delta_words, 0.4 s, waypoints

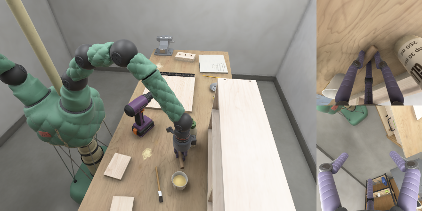R -636 325 310, 0 100 0, 98 0 -20, 102. L 67 799 491, 0 100 0, 44 0 90, 28. Camera 812, -4 68 73, 100 6 0

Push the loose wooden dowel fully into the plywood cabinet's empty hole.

R right 0 tipaway 0 open 1 L up 47 away 1 tipaway 0 close 28
